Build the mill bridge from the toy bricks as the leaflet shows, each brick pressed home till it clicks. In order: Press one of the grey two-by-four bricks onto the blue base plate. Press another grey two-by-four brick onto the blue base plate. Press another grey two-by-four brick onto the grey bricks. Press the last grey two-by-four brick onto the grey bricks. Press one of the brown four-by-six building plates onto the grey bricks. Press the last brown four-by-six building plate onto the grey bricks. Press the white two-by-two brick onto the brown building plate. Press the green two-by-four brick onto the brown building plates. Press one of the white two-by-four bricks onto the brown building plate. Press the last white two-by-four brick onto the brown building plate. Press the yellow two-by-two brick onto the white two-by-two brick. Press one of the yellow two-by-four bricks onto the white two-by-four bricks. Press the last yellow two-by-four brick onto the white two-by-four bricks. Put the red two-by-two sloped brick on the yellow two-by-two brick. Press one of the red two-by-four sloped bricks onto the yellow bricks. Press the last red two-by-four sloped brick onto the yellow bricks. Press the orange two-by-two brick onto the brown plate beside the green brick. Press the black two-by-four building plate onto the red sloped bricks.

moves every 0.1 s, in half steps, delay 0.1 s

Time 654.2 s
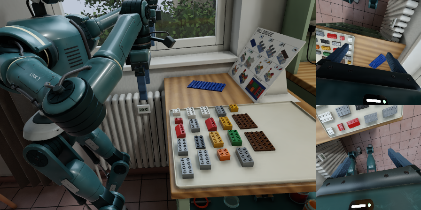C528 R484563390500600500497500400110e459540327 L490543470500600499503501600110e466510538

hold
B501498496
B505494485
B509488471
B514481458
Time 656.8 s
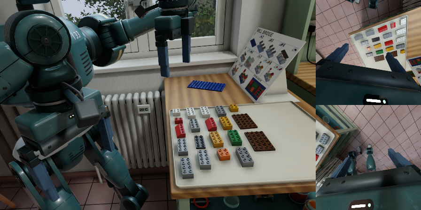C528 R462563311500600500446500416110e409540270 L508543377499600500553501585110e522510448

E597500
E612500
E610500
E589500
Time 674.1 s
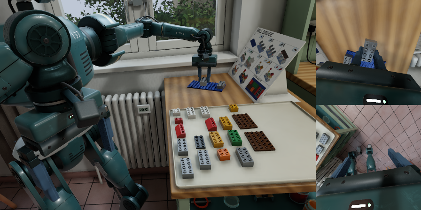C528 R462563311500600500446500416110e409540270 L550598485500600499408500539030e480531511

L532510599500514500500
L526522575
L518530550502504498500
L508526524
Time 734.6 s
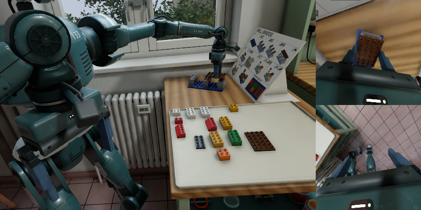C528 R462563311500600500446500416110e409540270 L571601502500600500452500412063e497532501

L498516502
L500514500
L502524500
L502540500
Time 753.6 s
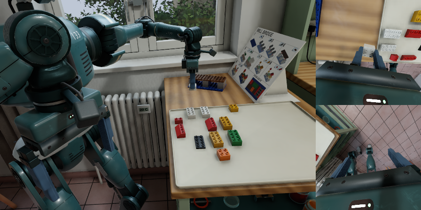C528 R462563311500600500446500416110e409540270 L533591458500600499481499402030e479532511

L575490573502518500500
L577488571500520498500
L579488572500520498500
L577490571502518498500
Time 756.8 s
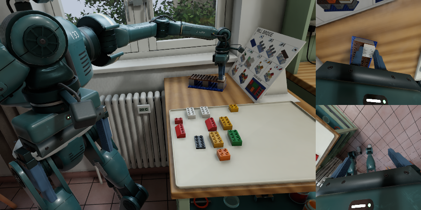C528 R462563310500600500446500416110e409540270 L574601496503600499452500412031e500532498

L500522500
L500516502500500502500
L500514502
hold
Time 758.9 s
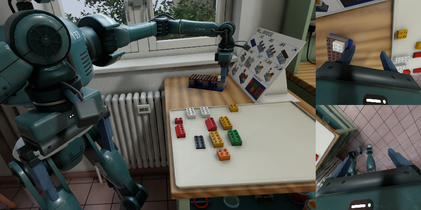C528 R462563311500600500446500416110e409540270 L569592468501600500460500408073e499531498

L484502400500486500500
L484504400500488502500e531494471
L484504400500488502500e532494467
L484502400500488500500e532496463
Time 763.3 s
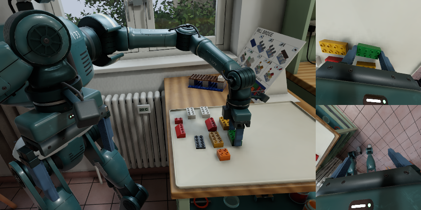C528 R462563311500600500446500416110e409539270 L555612387500600501494501400062e524537452

L499446508500502500500
L499436520500506500500
L501438545500516500500
L502452571500528500500
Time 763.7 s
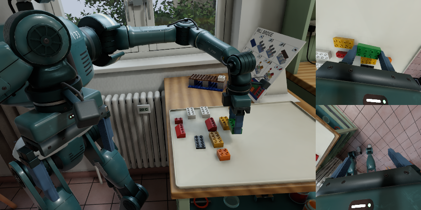C528 R462563311500600500446500416110e409539270 L555601390501600500490500401062e523533456

L504468590500540502500
L502478598500550502500
L502486600500554502500
L502490600502556500500
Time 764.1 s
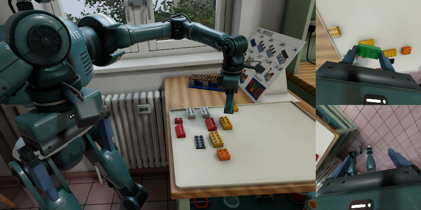C528 R462563311500600500446500416110e408539270 L556594410500600500458500409062e518530473

L504492600502556500500
L504492600500556500500
L504492602500556500500
L504492602500556500500
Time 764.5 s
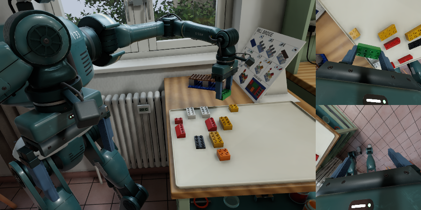C528 R462563311500600500446500416110e408539270 L557592433501600500424500435062e509530488

L504492602502558502500
L502494602502558502500
L502494600500556500500
L504492602500556500500
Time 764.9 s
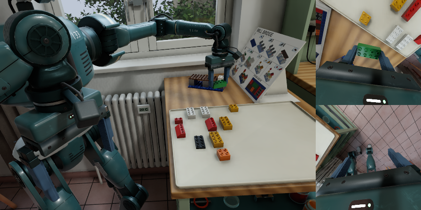C528 R462563311500600500446500416110e408539270 L558590455500600500404500473062e499530499

L504490600500556500500
L504492600500556500500
L504494600500556500500
L504496602500556500500
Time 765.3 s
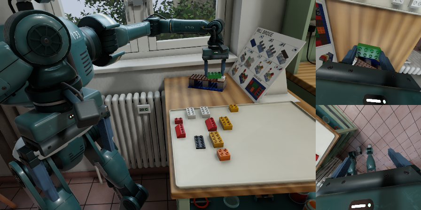C528 R462563311500600500446500416110e408539270 L559588481500600499402500520062e488530507

L502500600502548500500e478506513
L503506596502536498500e484506510
Re502500502 L504516574500522498500e491506505
L502526549500510500500
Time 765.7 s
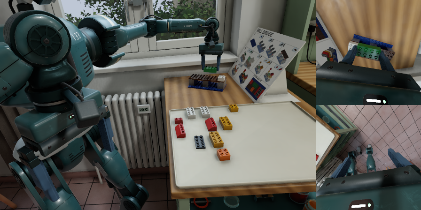C528 R462563311500600500446500416110e409540270 L560589499500600500411500545062e485531508

L500524522502504500500
L499518506
L500510500
L500508500
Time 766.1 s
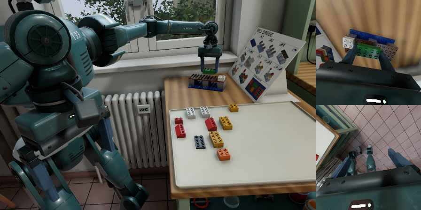C528 R462563311500600500446500416110e409540270 L560594504500600500412500548062e485532509

hold
hold
L500500498
hold
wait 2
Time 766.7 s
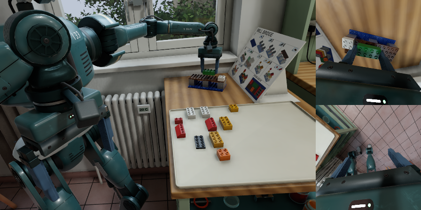C528 R462563311500600500446500416110e409540270 L560594504500600500412500548062e485532508

hold
L502512500
L502526502
L502528502
L500522500
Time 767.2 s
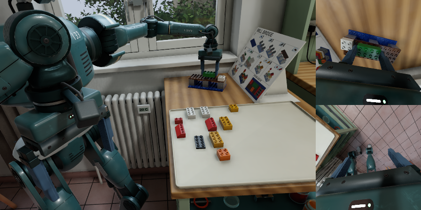C528 R462563311500600500446500416110e409540270 L560598504500600500412500548062e486532508

L500514498
L500512498
L500522500
L500534500498500500500
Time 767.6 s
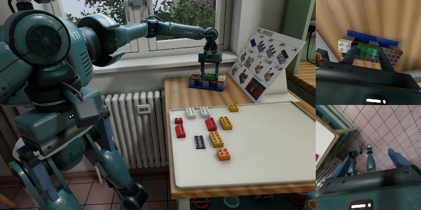C528 R462563311500600500446500416110e409540270 L560601504500600500412500548062e486532508

L500540502498500502500
L500538502497500504500
L500538500500500502500
L500536500502500500500
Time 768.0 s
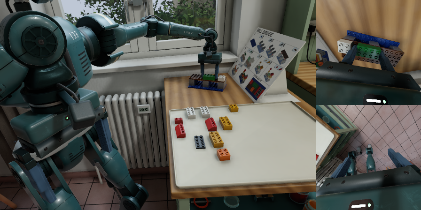C528 R461563310500600501446501416110e409540270 L560602504501600500412501548063e487531507

L500526500
L500516500500500502500
L500514500
hold
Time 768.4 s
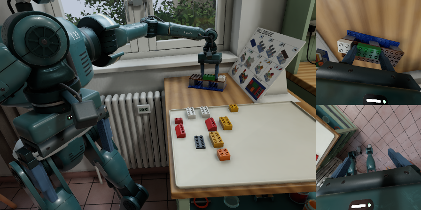C528 R462563311500600500446500416110e409540270 L560602504501600500412501548062e486532508

L500514500
hold
L500512500
L500508500
L500502500500500502510
L500500500500500502507
hold
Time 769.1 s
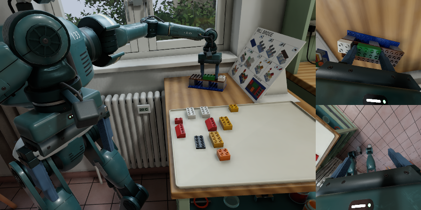C528 R462563311500600500446500416110e409540270 L560602504501600500412501548068e486532508

hold
L500498500
L500486500
L498472498
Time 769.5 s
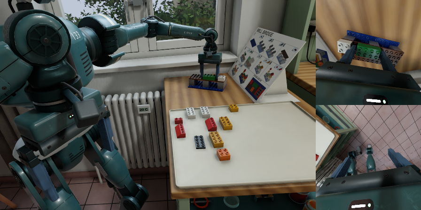C528 R462563311500600500446500416110e409540270 L560601504500600500412500548069e486532508

L494464487
L491462470500498500472
L485472443500492502500
L477484417500484502500
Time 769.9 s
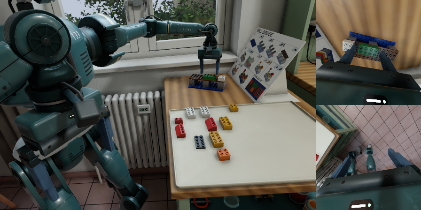C528 R462563311500600500446500416110e409540270 L559594501501600500412501547069e484531509

L473494406500480500500
L473500404500480500500
L473504404498480500500
L473506402498478502500
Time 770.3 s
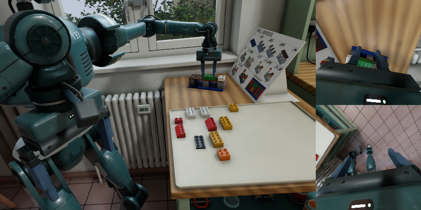C528 R462563311500600500446500416110e409540270 L553592481501600500406500535041e484531509

L471506402500478502500
L471506404500480500500
L473506404500480500500
L473508404500478500500
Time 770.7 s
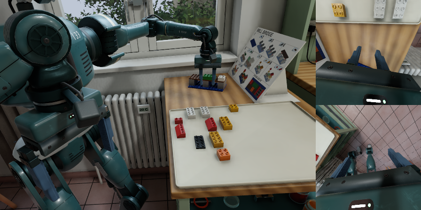C528 R462563311500600500446500416110e409540270 L547593460500600500402500520041e488531507

L475516405500478500500
Re500500498 L476524411498482500500e544498465
L480534434498488502500
L490536462
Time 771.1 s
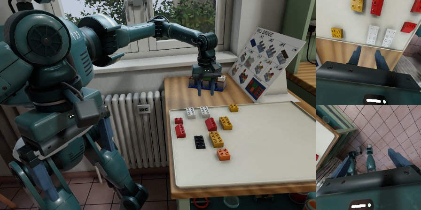C528 R462563311500600500446500416110e409540270 L541597439500600500400500505041e498531500

L495534483500498500500
L499520496
L500510500
L500504500
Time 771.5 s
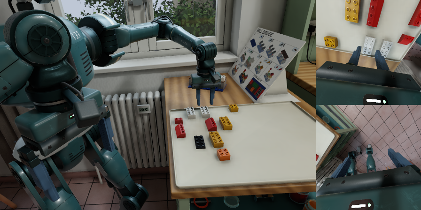C528 R462563311500600500446500416110e409540270 L540603434500600500400500502041e501532496

hold
hold
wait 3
L500514500
L500528500
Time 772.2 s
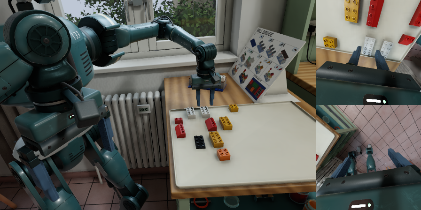C528 R462563311500600500446500416110e409540270 L539604433500600500400500502041e501532496

L500536500
L500536500
L500526500
L500516500
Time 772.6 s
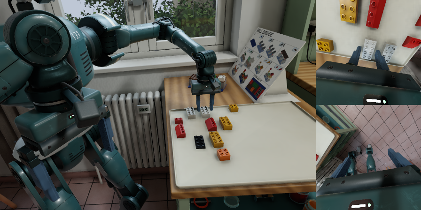C528 R462563311500600500446500416110e409540270 L539612433500600500400500502041e503533495

hold
hold
L500500500500500500460
hold
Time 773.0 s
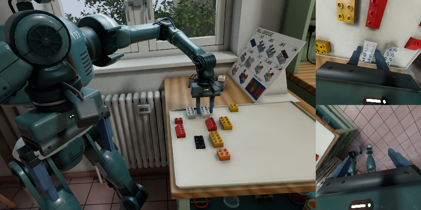C528 R462563311500600500446500416110e409540270 L539613433500600500400500502041e503533495

hold
hold
hold
hold
L500484500
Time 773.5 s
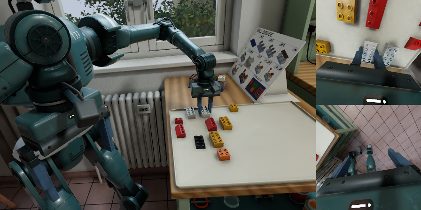C528 R462563311500600500446500416110e409540270 L539613433500600500400500502030e503533495

L500468502
L501448508500498500500
L501434518500494502500
L501438541500484502500
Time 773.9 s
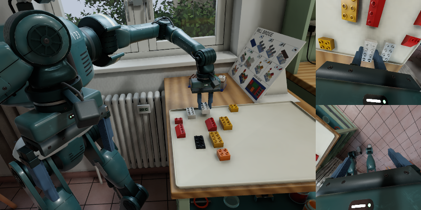C528 R462563311500600500446500416110e409540270 L540606434500600500400500501030e501532497

L502450563500474500500
L502466575500468500500
L501478581500466500500
L503484582500466500500
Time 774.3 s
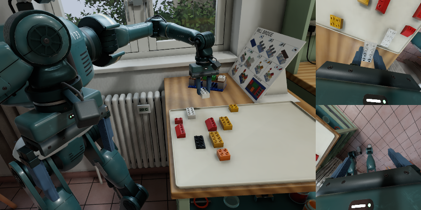C528 R462563311500600500446500416110e409540270 L540595447500600500401500484030e492531504

L503488582500464500500
L503490584502464500500e454506523
L501490583502466502500e456510519
L503490584500466500500e459508516
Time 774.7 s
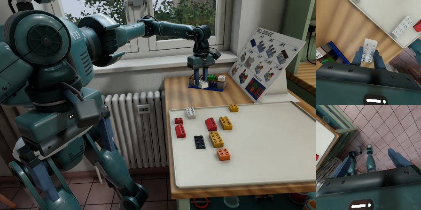C528 R462563311500600500446500416110e409540270 L541592465500600500409500458030e481531511

L503492584500464500500e463504514
L503492584500464500500e466502513
L503490584500466500500e472502510
L503492582502466500500e479502507
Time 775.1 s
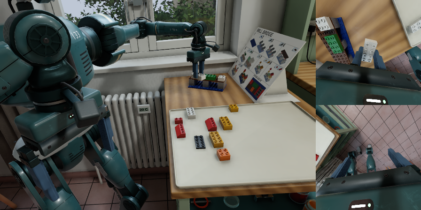C528 R462563311500600500446500416110e409540270 L542589486500600499426500432030e471533515

L503494584502466500500e481506505
L502498587500466500500
L502504585500470500500
L503514569502480500500
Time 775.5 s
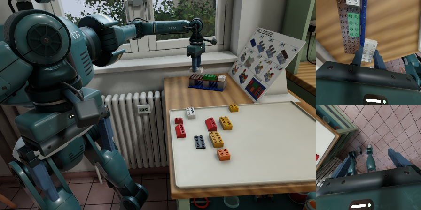C528 R462563311500600500446500416110e409540270 L542588503500600499444499417030e468534515

L502524547
L502524523500498498500
L501516506
L500510500
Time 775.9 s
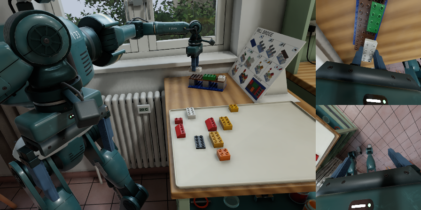C528 R462563311500600500446500416110e409540270 L543592514500600500452500412030e468533516

L498508498
hold
L500502500
hold
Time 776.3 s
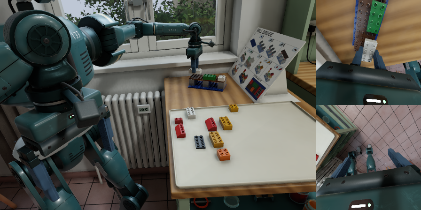C528 R462563311500600500446500416110e409540270 L543594513500600500452500412030e467533516

hold
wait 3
L500512500502498502500
L500524500
L500526500
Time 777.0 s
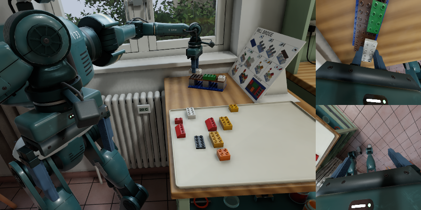C528 R462563311500600500446500416110e409540270 L543595514500600500452500412030e468533516

L500522500
L500516500
L500514500
L500522500
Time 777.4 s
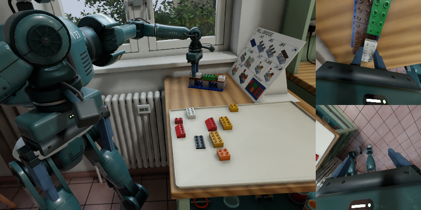C528 R462563311500600500446500416110e409540270 L543600514499600500452500412030e469533515

L500534500e500510498
L500538502498500500500e498510500
L500538502
L500538502500500502500
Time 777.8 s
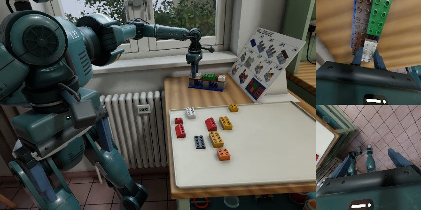C528 R462563310500600501446501416110e409539270 L543601514501600501452501412031e469534515

L500536502501500506500
L500526502
L500516502500500502500
L500514500
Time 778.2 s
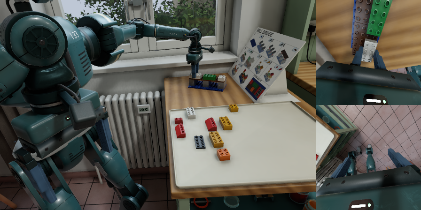C528 R462563310500600501446500416110e409540270 L543601514500600501452501412031e469534515

hold
hold
hold
L500506500
L500502500498500500510
